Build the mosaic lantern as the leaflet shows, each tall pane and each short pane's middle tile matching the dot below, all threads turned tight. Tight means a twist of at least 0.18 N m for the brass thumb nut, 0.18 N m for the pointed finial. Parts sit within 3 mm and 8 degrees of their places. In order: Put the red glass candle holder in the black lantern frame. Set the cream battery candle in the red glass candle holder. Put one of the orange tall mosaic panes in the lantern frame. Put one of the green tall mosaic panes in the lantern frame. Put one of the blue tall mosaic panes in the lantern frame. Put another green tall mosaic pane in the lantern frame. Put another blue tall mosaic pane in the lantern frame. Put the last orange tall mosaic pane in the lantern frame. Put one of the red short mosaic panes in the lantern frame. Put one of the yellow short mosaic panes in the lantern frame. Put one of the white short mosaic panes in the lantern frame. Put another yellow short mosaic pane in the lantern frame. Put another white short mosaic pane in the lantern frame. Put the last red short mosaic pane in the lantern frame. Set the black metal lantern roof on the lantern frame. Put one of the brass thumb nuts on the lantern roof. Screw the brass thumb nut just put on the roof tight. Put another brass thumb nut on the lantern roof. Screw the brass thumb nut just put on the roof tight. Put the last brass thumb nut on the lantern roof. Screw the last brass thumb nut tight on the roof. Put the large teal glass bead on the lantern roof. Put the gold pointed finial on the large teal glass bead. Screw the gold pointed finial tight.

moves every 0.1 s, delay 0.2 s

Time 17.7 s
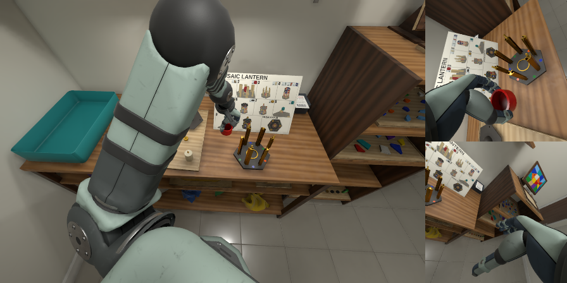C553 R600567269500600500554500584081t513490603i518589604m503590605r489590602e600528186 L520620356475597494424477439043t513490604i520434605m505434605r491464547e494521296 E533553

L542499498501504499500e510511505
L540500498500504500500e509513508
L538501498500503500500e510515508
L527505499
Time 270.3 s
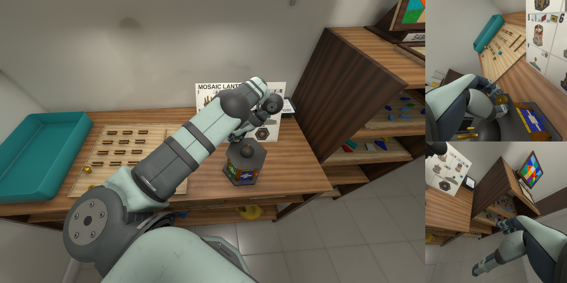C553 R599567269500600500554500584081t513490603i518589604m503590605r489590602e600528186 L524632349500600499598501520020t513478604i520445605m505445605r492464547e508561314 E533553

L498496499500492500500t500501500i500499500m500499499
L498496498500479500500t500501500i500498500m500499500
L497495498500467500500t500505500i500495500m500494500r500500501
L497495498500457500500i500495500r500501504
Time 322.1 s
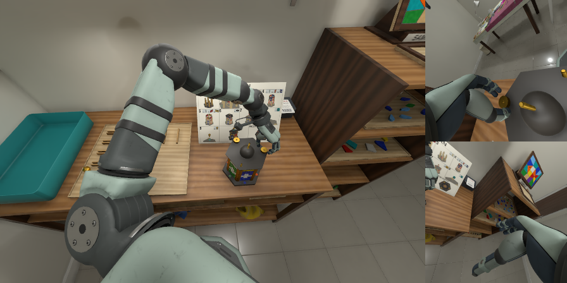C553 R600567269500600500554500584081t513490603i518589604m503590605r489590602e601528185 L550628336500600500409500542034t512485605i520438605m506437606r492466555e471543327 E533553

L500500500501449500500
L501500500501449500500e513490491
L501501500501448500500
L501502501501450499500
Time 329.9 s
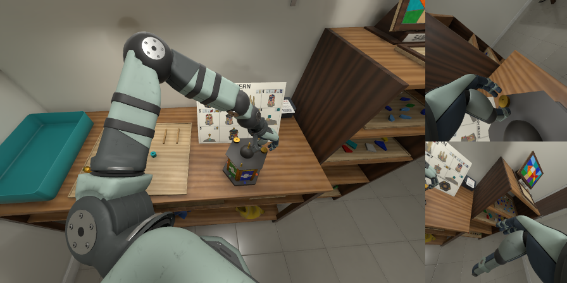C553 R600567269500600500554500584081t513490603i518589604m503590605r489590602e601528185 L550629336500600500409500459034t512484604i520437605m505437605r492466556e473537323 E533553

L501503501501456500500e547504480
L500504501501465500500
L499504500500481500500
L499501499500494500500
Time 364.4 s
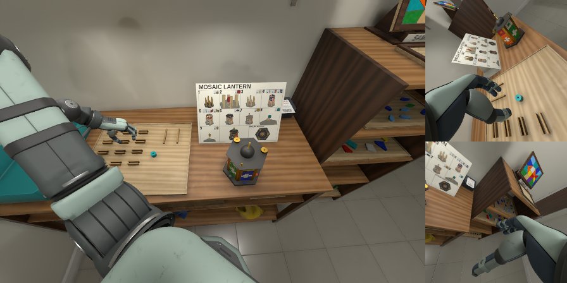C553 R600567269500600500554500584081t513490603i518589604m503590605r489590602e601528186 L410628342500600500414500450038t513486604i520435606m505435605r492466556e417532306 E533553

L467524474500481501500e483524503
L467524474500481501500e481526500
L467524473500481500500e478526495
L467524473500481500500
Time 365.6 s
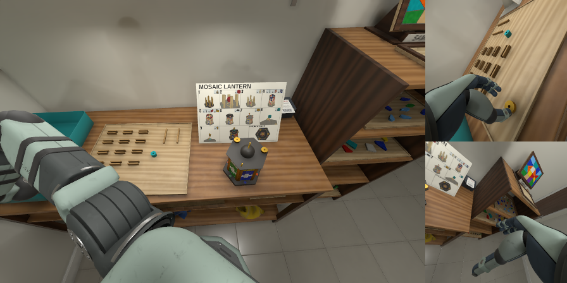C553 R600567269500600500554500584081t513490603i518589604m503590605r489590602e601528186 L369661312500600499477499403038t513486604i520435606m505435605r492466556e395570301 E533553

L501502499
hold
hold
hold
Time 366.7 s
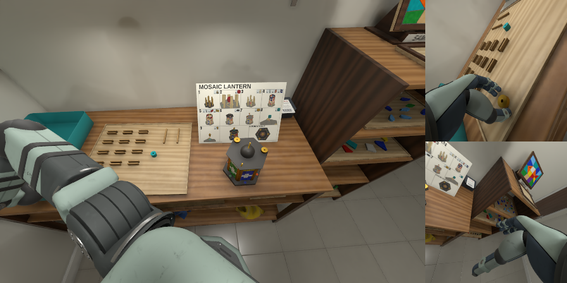C553 R600567269500600500554500584081t513490603i518589604m503590605r489590602e601528186 L370665311500600499478499403038t513486604i520435606m505435605r492466556e395571301 E533553

L500502499501500500500t500497500i500504500m500503500
L500505499t500495500i500506500m500505500
Lt500495500i500506500m500505500
Lt500496500i500506500m500505500
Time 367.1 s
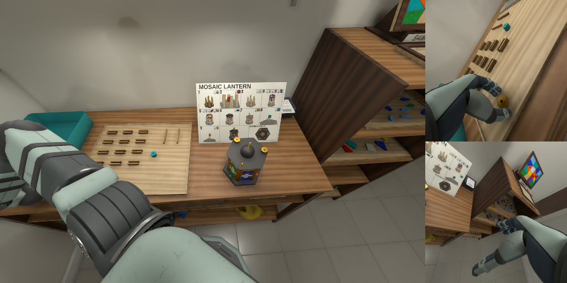C553 R600567269500600500554500584081t513490603i518589604m503590605r489590602e601528186 L370666311500600500478500403033t513484604i520439606m505438605r492466556e395572300 E533553

L501499499501500501500t500496500i500506500m500505500
Lt500496500i500506500m500505500
Lt500496500i500507500m500505500
Lt500496500i500507500m500506500
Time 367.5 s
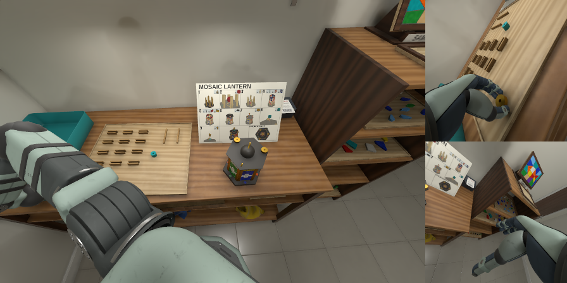C553 R600567269500600500554500584081t513490603i518589604m503590605r489590602e601528186 L370666311499600501478500403021t513479604i520446606m505444606r492466556e395572300 E533553

Lt500498499i499503499m500502499
Lt501491498i499503498m500503498r500500499
Lt501485496i498505497m500505497r500500497
Lt501484496i499506498
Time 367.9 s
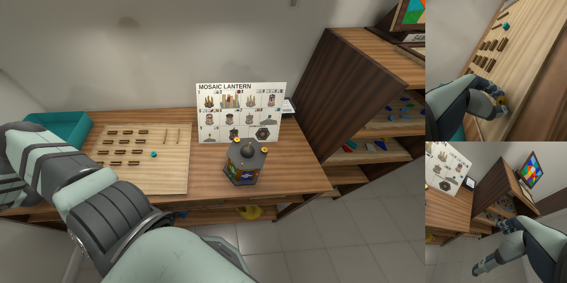C553 R600567269500600500554500584081t513490603i518589604m503590605r489590602e601528186 L370666311499600501478501403019t513479605i520449606m505446605r492466555e395572300 E533553

Li499508498m500507498r500500498
L501497499m500507497r500500498
L503489501500501500500r500500498
L508480506500502500500r500500498
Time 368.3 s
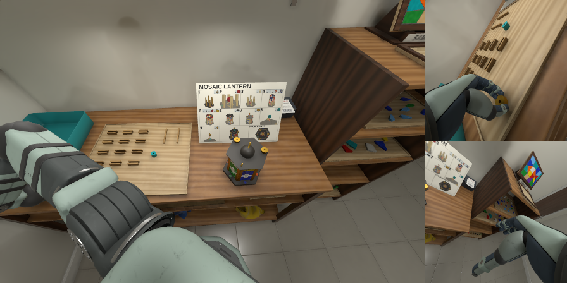C553 R600567269500600500554500584081t513490603i518589604m503590605r489590602e601528186 L370666311499600501478501403017t513477604i521449606m505446605r492466552e395572300 E533553

L520474516500506500500
L531470526500510500500r500500498
L537468531500512500500
L539467534500512499500
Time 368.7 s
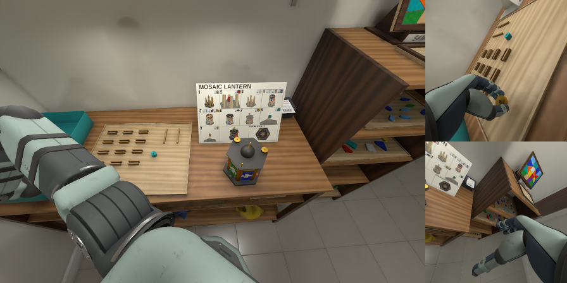C553 R600567269500600500554500584081t513490603i518589604m503590605r489590602e601528186 L378656319499600501469501405017t513477604i521449606m505446605r492466550e400559305 E533553

L539467533500512499500t502485496r500499498
L539467532500513500500
L539467533500513500500
L540467533500513499500
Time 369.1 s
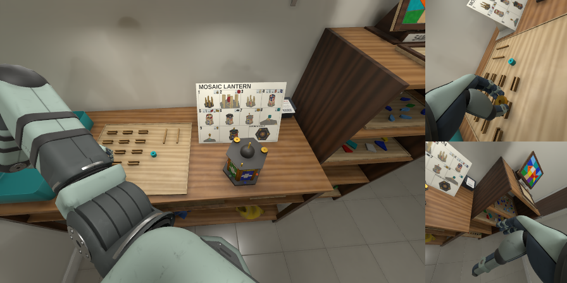C553 R600567269500600500554500584081t513490603i518589604m503590605r489590602e601527186 L395641334499600501451500413017t513477604i521449606m505446605r492465548e414543311 E533553

L543469530500513499500r500499499
L546473527500514500500
L550478523500515500500
L554482518500516499500
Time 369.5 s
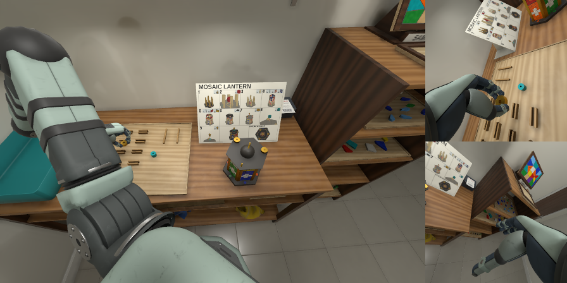C553 R600567269500600500554500584081t513490603i518589604m503590605r489590602e601527186 L414628348499600500434500425017t513477605i521449606m505446605r492464547e430532315 E533553

L557488512500517499500e537492506
L560493508501517500500e539495506
L560497504501517500500e538496504
L561498503500517500500
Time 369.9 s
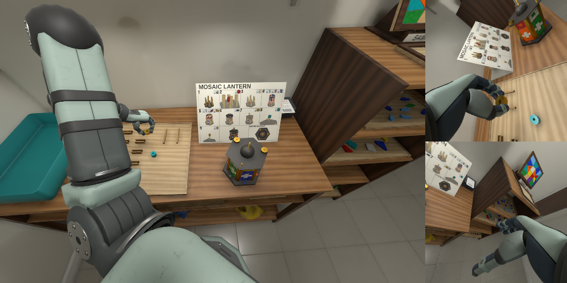C553 R600567269500600500554500584081t513490603i518589604m503590605r489590602e601527186 L440623355500600500417500444017t513477605i521449606m505446605r492464546e447527317 E533553

L560498502500517499500
L560498501500517499500
L560499498500517500500
L560499495501516500500
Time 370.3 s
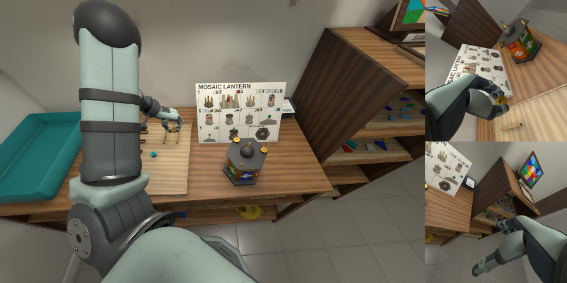C553 R600567269500600500554500584081t513490603i518589604m503590605r489590602e601528186 L467623356500600500405500468017t513477605i521449606m505446605r492464546e462527317 E533553

L554499489501514499500
L546498483500512499500
L538498477500510499500e528499488
L534499473500509500500
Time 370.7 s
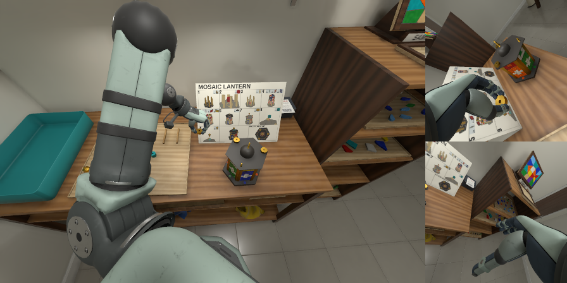C553 R600567269500600500554500584081t513490603i518589604m503590605r489590602e600528185 L491623352500600500401500490017t513477605i521449606m505446605r492464546e476527314 E533553

L532499471500508500500
L531499470500507499500
L530499469500507499500
L530499469500507500500e518495480
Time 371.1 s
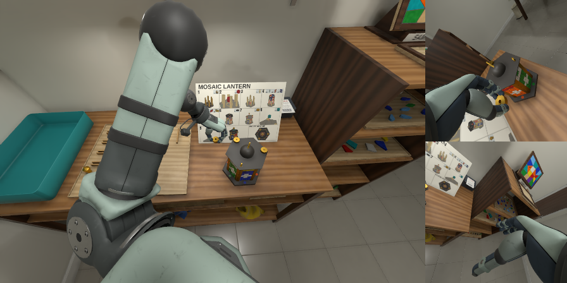C553 R600567269500600500554500584081t513490603i518589604m503590605r489590602e600528186 L506623339500600500400500502017t513477605i521449606m505446605r492464546e488525307 E533553

L530499469500507500500e507490482
L530499469500507499500e501490484
L526500473500506499500e499492488
L521502478500505500500e497494494
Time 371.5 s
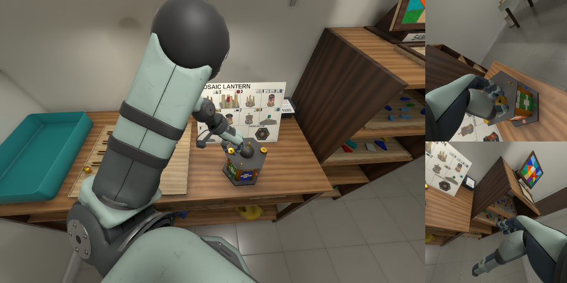C553 R600567269500600500554500584081t513490603i518589604m503590605r489590602e600528186 L520623326500600500401500513017t513477605i521449606m505446605r492464546e492521298 E533553

L512506487500503500500e497499503
L504509495e498504508
L499507499e499504507
Le499502503
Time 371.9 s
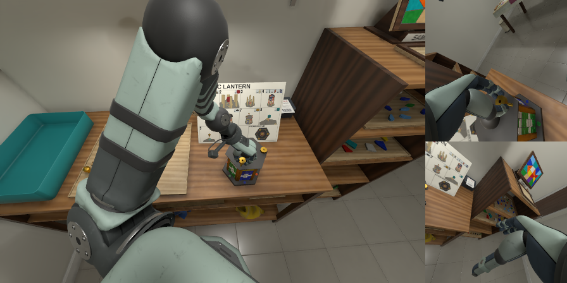C553 R600567269500600500554500584081t513490603i518589604m503590605r489590602e600528186 L526626320500600500402500518017t513477605i521449606m505446605r492464546e491520298 E533553

hold
hold
hold
hold
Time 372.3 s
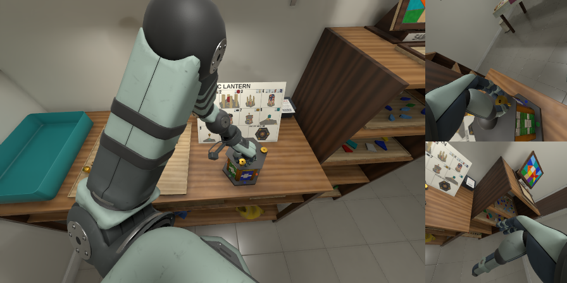C553 R600567269500600500554500584081t513490603i518589604m503590605r489590602e600528186 L526626319500600500402500518017t513477605i521449606m505446605r492464546e491520298 E533553

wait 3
L498500500
hold
L498499500t503485495m500506498
hold
hold
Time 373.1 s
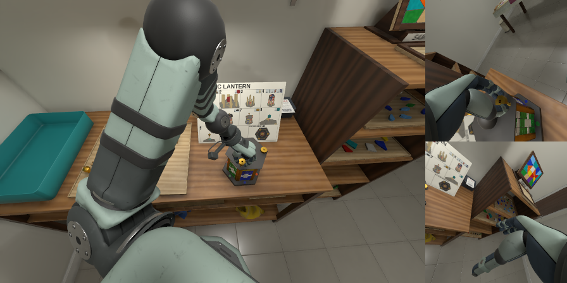C553 R600567269500600500554500584081t513490603i518589604m503590605r489590602e600528186 L526626320500600500402500518017t513477604i521449606m505446605r492464546e491521299 E533553

hold
hold
hold
L499500500499501500500
L499501500
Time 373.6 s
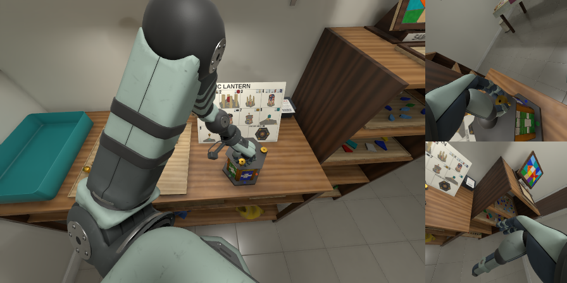C553 R600567269500600500554500584081t513490603i518589604m503590605r489590602e600528186 L526626320500600500402500518017t514477604i521449606m506446605r492464546e491520298 E533553

L499501500
L499501500
L499502499t501486496i498508497
L499503499
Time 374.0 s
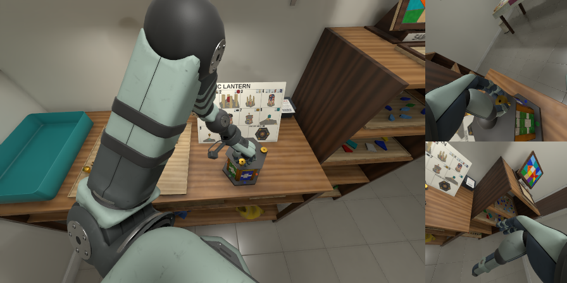C553 R600567269500600500554500584081t513490603i518589604m503590605r489590602e600528186 L526627320500600499402500519017t514477604i521449606m506446605r492464546e491521299 E533553

L498503500
L498503500
hold
hold
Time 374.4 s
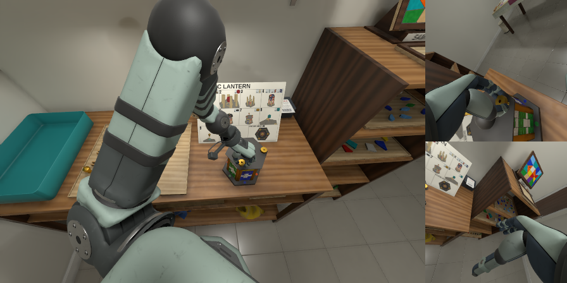C553 R600567269500600500554500584081t513490603i518589604m503590605r489590602e600528186 L526628320500600499402500519017t514477604i521449606m506446605r492464546e491522300 E533553

hold
L499502499t501484495i498509497m499507498
L499504499t501483495
L499504500m499508497
